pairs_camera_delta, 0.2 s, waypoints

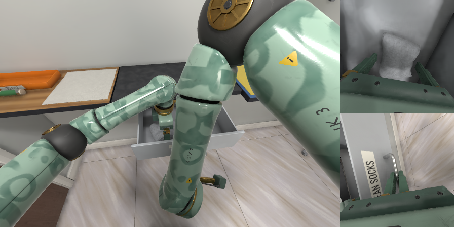R 77 161 451, 27 2 96, 12 99 -5, 10. L -22 65 526, 0 67 74, 15 74 -66, 104. Base. Head -8 48. Camera 1186, 0 -67 -74

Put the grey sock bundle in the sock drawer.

R: position x=+1 y=+0 z=-1 rotation rx=+0.1 ry=+0.1 rz=+0.0 grip=-10 | L: position x=+0 y=-20 z=-21 rotation rx=+0.0 ry=+0.0 rz=+0.1 | base forward=+0 left=+0 turn_left=+0.0
